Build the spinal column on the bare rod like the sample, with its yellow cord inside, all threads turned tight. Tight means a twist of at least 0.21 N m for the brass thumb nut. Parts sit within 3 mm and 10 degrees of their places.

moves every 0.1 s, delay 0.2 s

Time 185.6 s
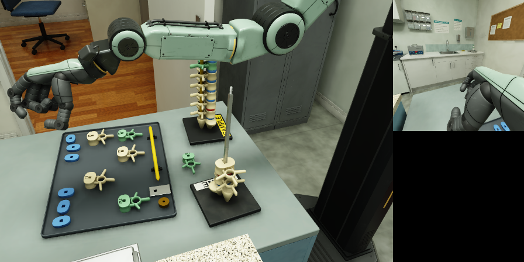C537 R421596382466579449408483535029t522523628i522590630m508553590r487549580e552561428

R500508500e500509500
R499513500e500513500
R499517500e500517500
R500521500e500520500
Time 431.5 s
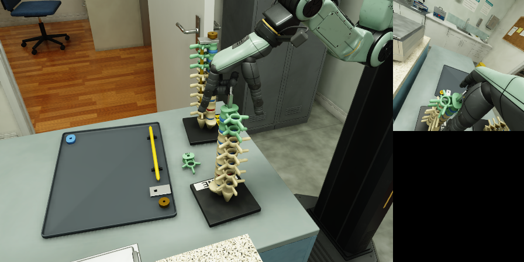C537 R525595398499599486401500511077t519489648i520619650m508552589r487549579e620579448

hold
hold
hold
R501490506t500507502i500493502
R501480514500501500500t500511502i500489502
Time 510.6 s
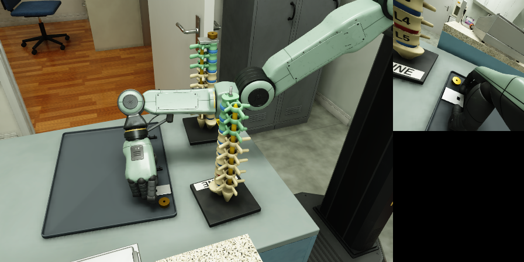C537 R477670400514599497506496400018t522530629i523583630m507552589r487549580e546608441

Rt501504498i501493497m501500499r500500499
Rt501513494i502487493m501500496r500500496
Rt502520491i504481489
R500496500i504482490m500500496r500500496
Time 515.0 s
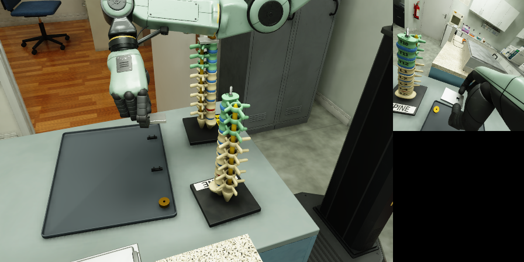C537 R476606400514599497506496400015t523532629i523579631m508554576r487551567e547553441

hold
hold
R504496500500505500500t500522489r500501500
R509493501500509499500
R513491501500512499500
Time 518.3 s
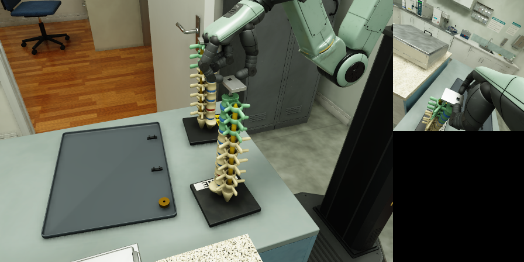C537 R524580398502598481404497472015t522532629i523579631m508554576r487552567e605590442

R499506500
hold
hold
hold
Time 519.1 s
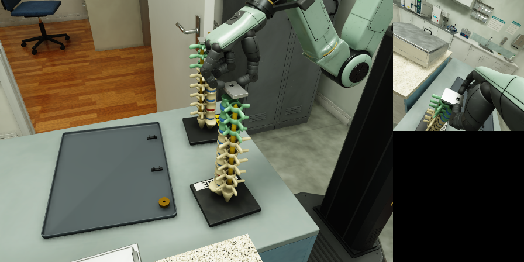C537 R524584398503598481404497472015t522532629i523579631m508554576r487552567e607591442

R500507500
R500505500500502500500
R500503500500503500500
R500502500500503500500
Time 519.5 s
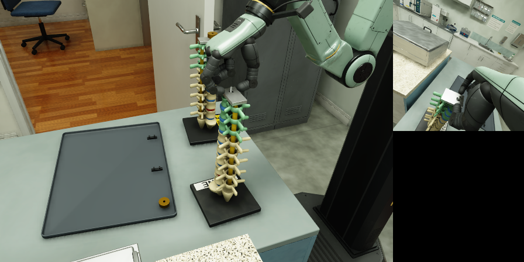C537 R524587398502598481404497473015t522532629i523579631m508554576r487552567e609591443

R500501500500503500500
hold
hold
Rt501517493i503483492
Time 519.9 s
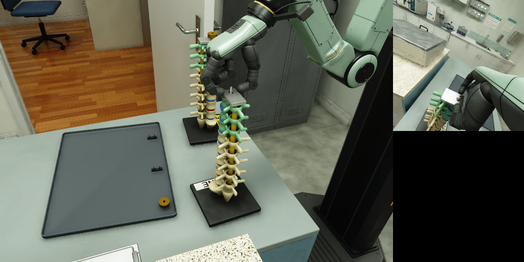C537 R524587398502598480403497478015t521532629i523579631m508554576r487552567e610591443

Rt500506498i501494498
Rt500499500i500501500
hold
Rt500498500i500501500
Rt500498500i500502500
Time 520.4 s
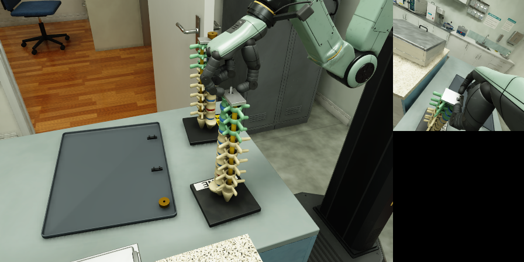C537 R524587398502598480403497478015t521532629i524579631m508554576r487552567e610591443

R500501500t500496500i499504500
Rt500493500i499508500m500499504r500499503
Rt501495500i499505500m500498508r500499506
Rt501499500m500498509r500499506
R500498500i500500499m500500507r500499507
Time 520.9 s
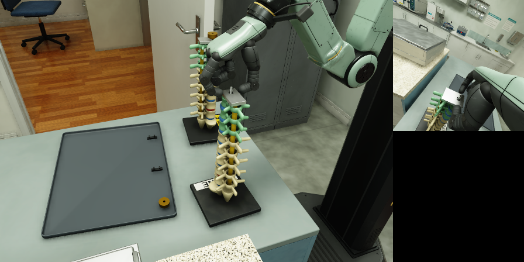C537 R524588398502598481403497478024t521526629i523586631m508553578r487551569e611591443

R500488501m500501506r500499506
R499478504r500498505
R497480510
R496487514m500500501
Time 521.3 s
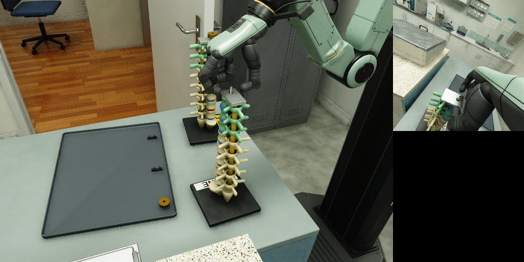C537 R524585398502598480403497478024t522526629i522587630m508552586r487550577e609591443

R498494511r500500501
hold
R500500500501500500500
hold
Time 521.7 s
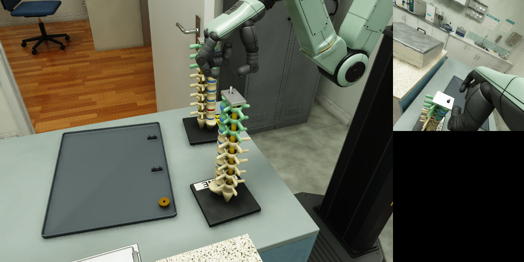C537 R523579403502598480403497478024t522526629i523587630m508552589r487548579e604590442

hold
hold
Rt501497504i499504506
Rt500488514i497516516
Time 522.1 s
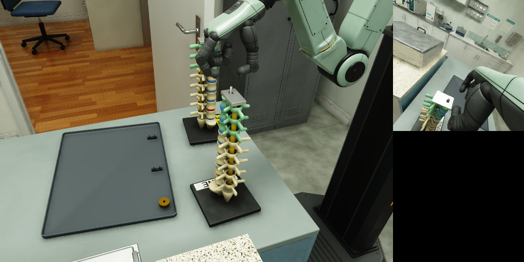C537 R523579402502598481403497478024t522526629i523587630m508552589r487549580e604590442

Rt502473519i497529518
Rt498468515i498532511
Rt498474506
Rt497487499i501509499
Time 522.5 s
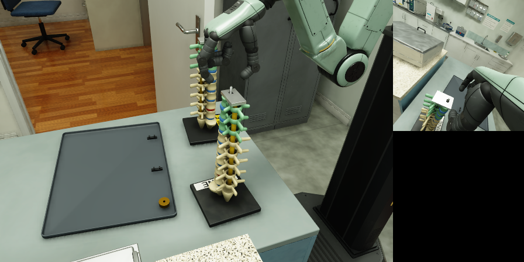C537 R523579403502598481403497478044t523514643i519604646m508552589r487549580e604590442

Rt498494498
hold
hold
hold
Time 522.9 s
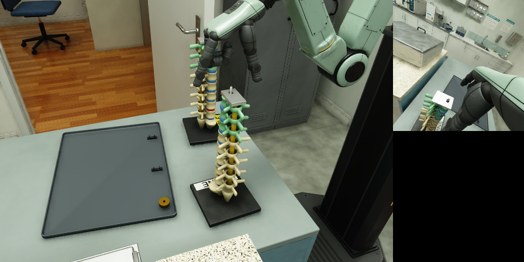C537 R523579403502598481403497478081t520489648i520625648m508552589r487549580e604590442

hold
hold
R496508500500496500500t500507502i500492502
R492517501501492500500t500511502i500489502
R487526507502489500500t500513501i500487501
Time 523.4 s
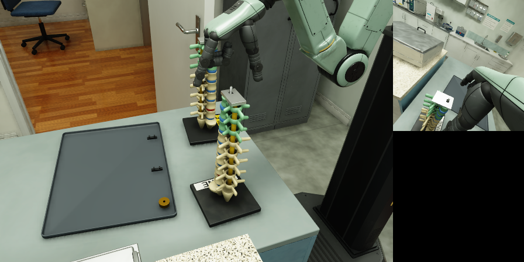C537 R523580402502598481403497477083t519487647i520625648m508552589r487549580e604590443

R483533513501486501500t500512500i499489500
R479537515501484501500t500509500i499489500
R475539514502484501500t500509500i500489500
R471539509502485501500t500510500i500489500
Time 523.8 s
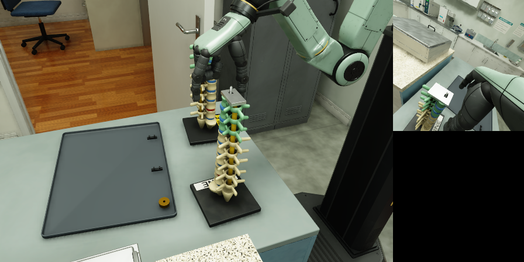C537 R518590405505599484408498461062t519500649i520610650m508552589r487549580e605590445

R469539503502485501500t500510500i500489500
R469538497502484502500t500510500i500489500
R470538493503484503500t500510500i500489500
R471538489503485503500t500510500i500495500
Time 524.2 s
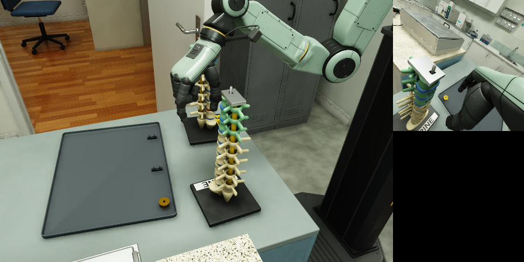C537 R506608409508599488420499440044t519512649i519597650m508552589r487549580e599589447

R473538486502485503500t500510500i500495500
R476537484502486504500t500501499i500495499r500500499
R478536483502486504500t500499500i500498500r500499500
R482535483502487504500t500501500i500499500r500499500
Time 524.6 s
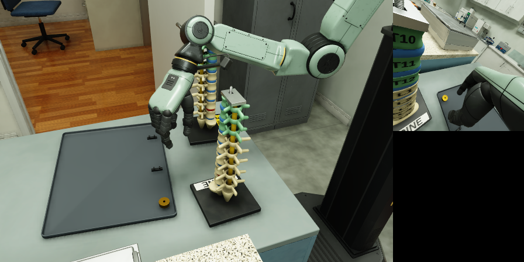C537 R493625405507600494437500422027t519524649i519588650m508552589r487549580e587585445

R486534483502488504500t500502500i500499500r500500501
R489533483501489503500t501507499i501494499m500500499r500501498
R492531482501489503500t500502500i500499500m500500501r500501500
R495530482501490503500i500501500
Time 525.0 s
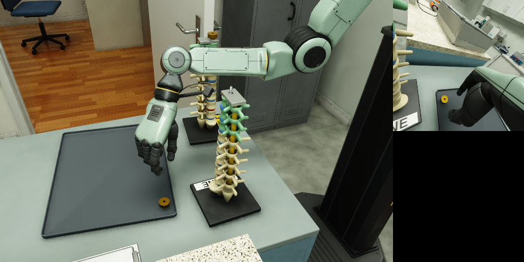C537 R484641398504600498455500411025t519525649i520585650m508552589r487548580e576579442

R498525485501492502500
R500518490500494502500
R501509494
R501503498500499501500
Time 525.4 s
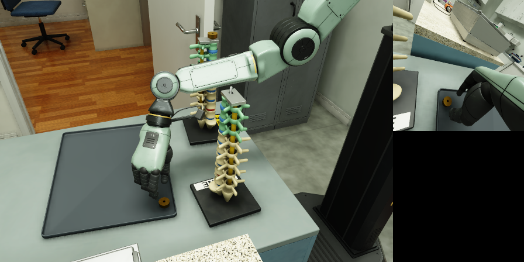C537 R482655391502600500468500405022t520527649i520584650m508552590r487549580e566572438

hold
hold
R504506498
R508513497
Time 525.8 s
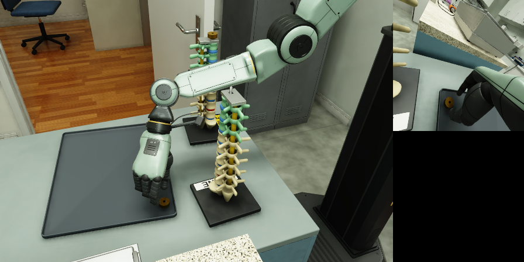C537 R482657390500600500471500404022t520527649i520585650m508552590r487549580e565571437

R506515498
R502513500
R500511500
R500508500
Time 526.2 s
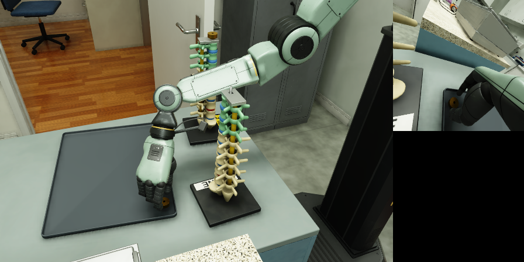C537 R484662389500600500471500404022t519527649i520585650m508552590r487549580e564570436

R500504500
hold
hold
hold
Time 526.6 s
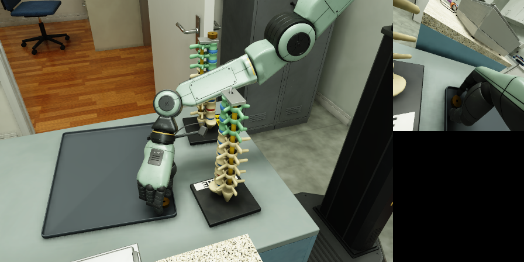C537 R484665389500600500471500404023t520527649i520585650m508552590r487549580e563569436

Rt500504500i500498500
Rt500505500i500497500
hold
Rt499506500i500496501
hold
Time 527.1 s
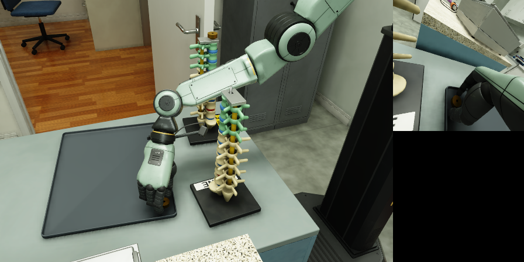C537 R484665389500600500471500404020t520528649i520583650m508552590r487549580e563569436

Rt500506500i501495500
Rt500505500i501493500
Rt500505500i501493500
Rt500502499i500497499
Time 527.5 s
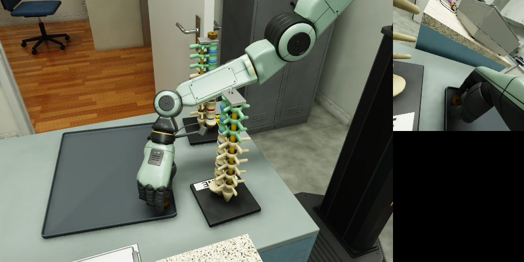C537 R484665389500600500471499404013t519533649i521579651m508552590r487549580e563569436

Rt501507498i501493498m500500498r500500499
Rt501513496i502487496m500499496r500500496
Rt502516495i503483495
R501500501t501515496m500500496r500500496
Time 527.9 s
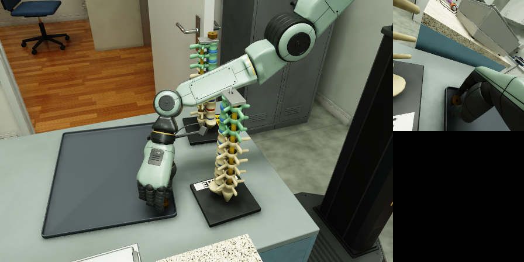C537 R484665389500600499471499404011t519535649i520578650m508552589r487549579e563569436

R501495501m500500496r500500497
R501489501i502483495m500500496r500500497
R500484500m500500496r500500497
R500483500m500500496r500501497
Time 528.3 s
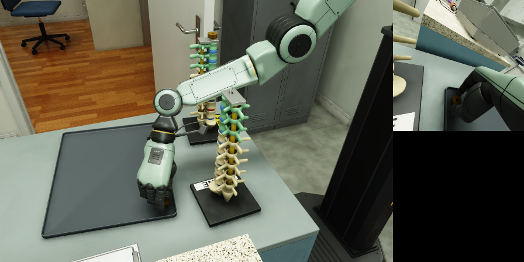C537 R484662389500600500471500404010t520536648i521578650m509552583r487549574e565571437

R501486500
R500491500t501515496m500500496r500501497
hold
Rm500501498r500501497
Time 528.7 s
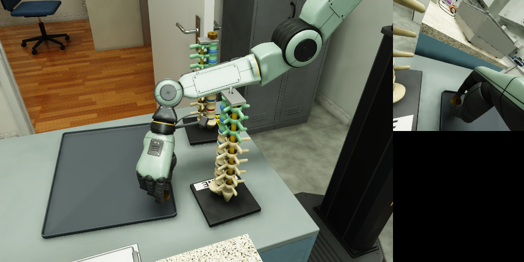C537 R484657389500600500471500404010t520536648i520577650m509552579r487550571e568573437

hold
Rm500502499r500502498
R500497500
R500491500e500491500
R500483500e500482500
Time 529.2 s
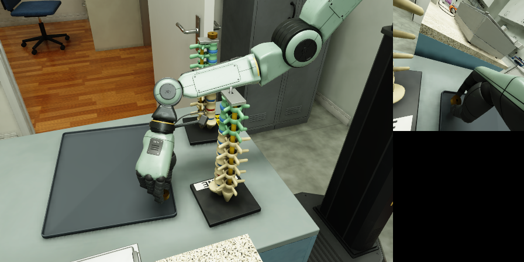C537 R484656389500600500471500404010t520536648i520577650m509553576r487551568e568573437

R500477500e501479500
R501476500e502481500
R501478500e501481500
R500483500e499479500
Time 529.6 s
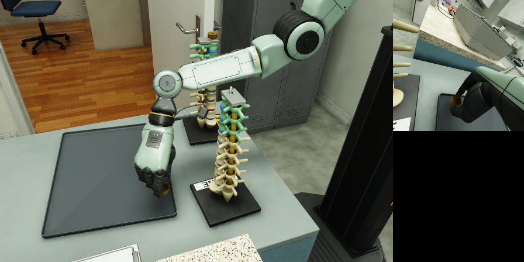C537 R484648389500600500471500404011t520536648i520577650m509554576r487552567e569565437

R499491500e497483499
R500498500
hold
hold
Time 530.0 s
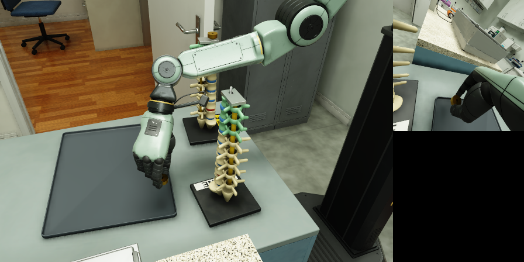C537 R484642389500600500471500404011t520536648i520577650m509554576r487552567e568559437

hold
R498488500
R495474500500499500500
R492462500500498500500
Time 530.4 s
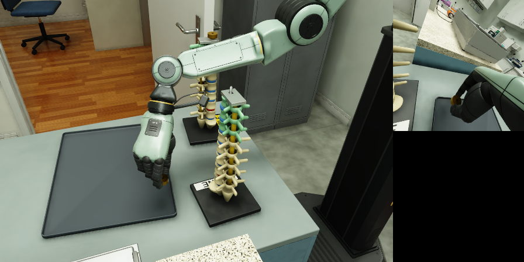C537 R484642389500600500471500404011t520536648i520577650m509554576r487552567e569559437

R491453500500498500500
R490448499500498499500
R491448498500497499500
R492447497
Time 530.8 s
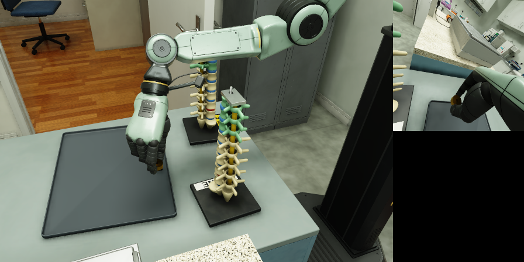C537 R481626389499600500473500404011t520536648i520577650m509554576r487552567e568559438

R494447496501498500500
R497447494501497499500
R498447493500497499500
R498449493
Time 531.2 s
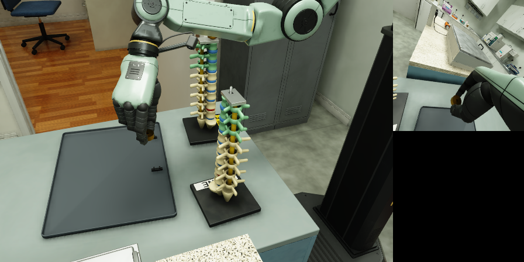C537 R478603388499600500477500403011t520536648i520577650m509554576r487552567e564556436

R497453493500498499500
R497464495
R498475497500499500500
R500488499
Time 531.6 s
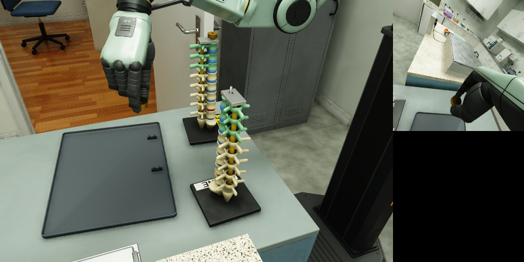C537 R477578384500600500480500402011t520536648i520577650m509554576r487552567e556548434

R500496500
hold
hold
B499500500
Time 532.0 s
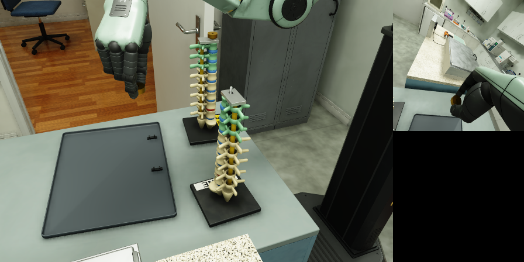C537 R477573384500600500481500402011t520536648i520577650m509554576r487552567e555547433

B493500500
B482500500
B469500500
B458500500
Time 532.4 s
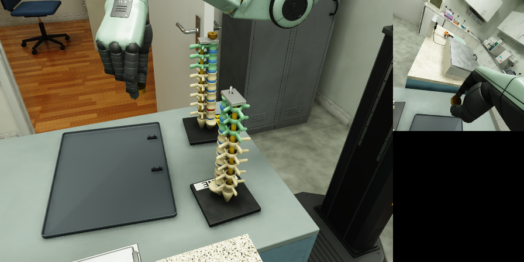C537 R479574385500600500481501402011t520536648i520577650m509554576r487552567e559547434

Rt500515496 B451500500
B448500500
B449500500
B453500499
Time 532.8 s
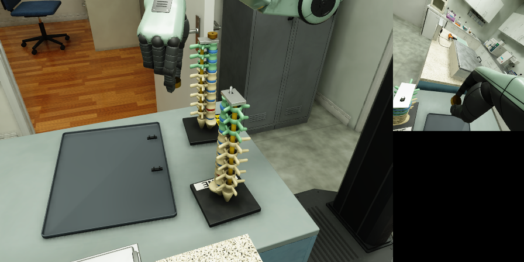C537 R497573391500600500481500402011t520536648i520577650m509554576r487552567e573547439

B461500499
B471500500
B483500500
hold
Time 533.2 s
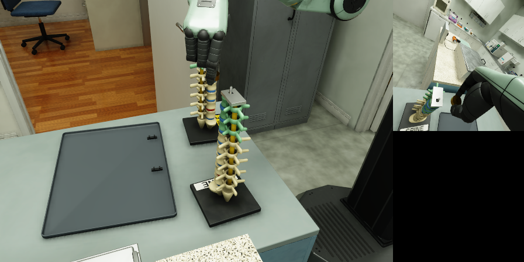C537 R516573398500600500481500402011t519536648i520577650m509554576r487552567e593547446

R496503498500500499500
hold
hold
hold
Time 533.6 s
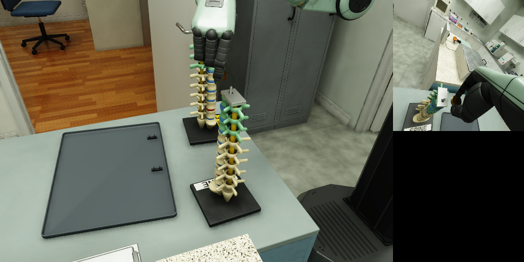C537 R517574398500600500481500402011t519536648i520577650m509554576r487552567e597547447

hold
hold
hold
hold
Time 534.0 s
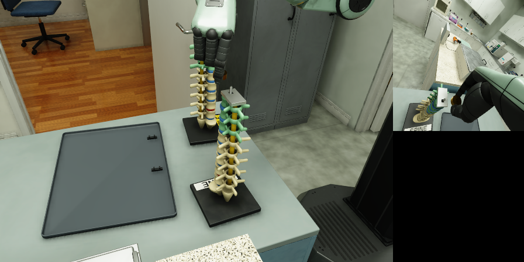C537 R518573398500600500481500402011t519536648i520577650m509554576r487552567e596547447

hold
R509501499
R516503499
R516505498
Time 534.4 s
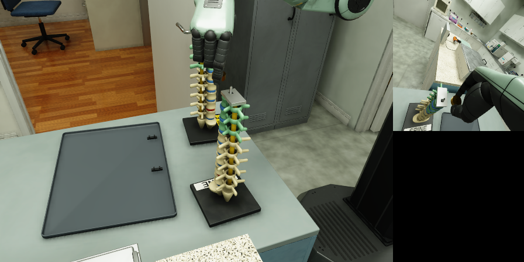C537 R518574398500600500481500402011t519536648i520577650m509554576r487552567e596547447

R513505498
R508505499
R502505500
R500505500
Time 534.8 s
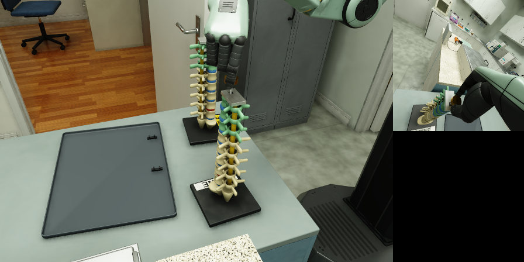C537 R525576397500600500481500402011t519536648i520577650m509554576r487552567e602553447

R500506500
R500507500
R500507501
R501504501
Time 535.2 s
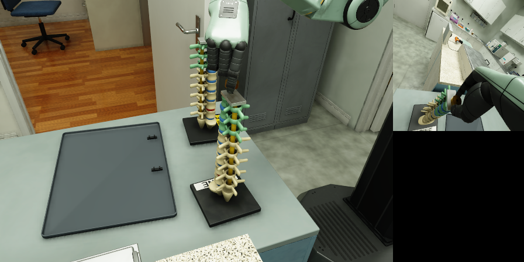C537 R525578397500600500481500402011t519536648i520577650m509554576r487552567e603553447

hold
hold
R501500500500509500500
R501500500500519500500
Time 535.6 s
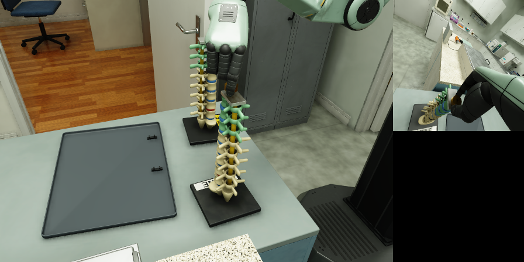C537 R524580397500600500481500402011t519536648i520578650m509554576r487552567e603553448

R501500501500529501500
R501500500500536500500
R501500500500538500500t503514496
R500500500501538500500
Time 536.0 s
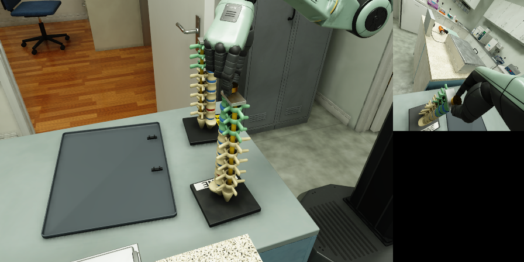C537 R525580397500600500449500414011t518536648i520578650m509554576r487552567e609558448

R501500500501538500500
R501500500501538501500
R501500500501538501500
R501500500501539500500
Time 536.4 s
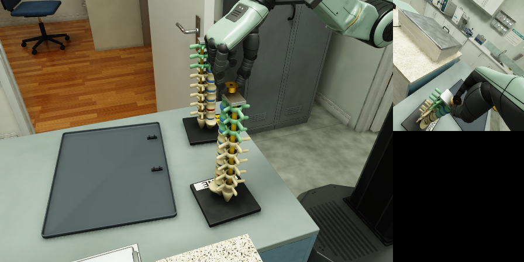C537 R525580397501600500410500457011t519536648i520577650m509554576r487552567e619563444

R500500500501539500500
R500499500501540500500
R500499499501541500500
R500500499501541500500
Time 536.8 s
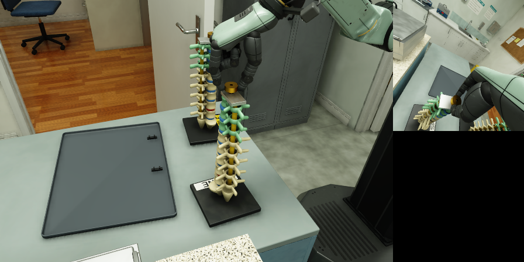C537 R525580397500600500403500523011t519535648i521577650m509554576r487552567e621562435

R500499500501541500500
R500499500501541500500
R500499500501530500500
R500499500
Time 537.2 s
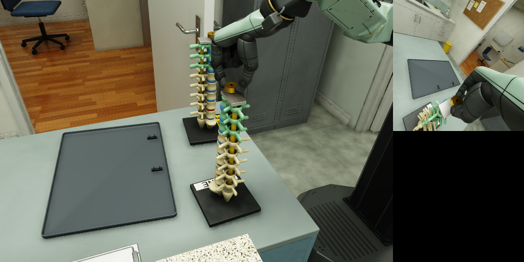C537 R525580397500600500430500571011t519535648i521577650m509554576r487552567e616556427

R500499500500502500500
hold
Rt502516496
Rt502513497i502488497
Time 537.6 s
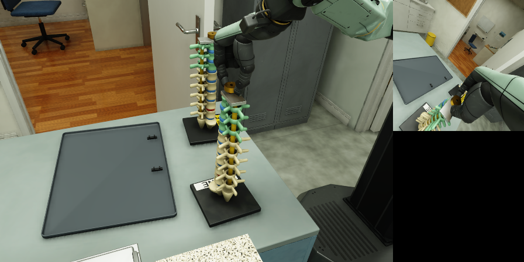C537 R525580397500600500444499583011t519535648i521577650m509554576r487552567e612551422

Rt501499502i500505502m500500502r500499501
Rt500476504i498528503m500497504r500498504
Rt499464501i498534501m500497508r500498506
Rt501459497i500534498m499500507r500497509
Rt501471495i501525495m499500508r500497508
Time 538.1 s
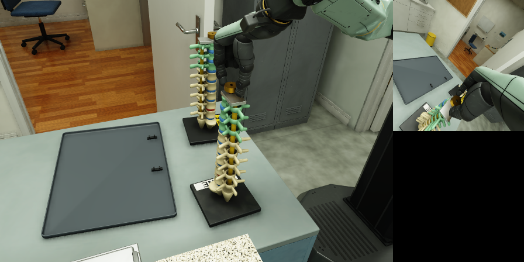C537 R525580397500600500444499583030t519523652i519593653m509552579r487551569e612550422

Rm499501507r500499506
Rm500500505r500500504
hold
Ri500498501r500500501
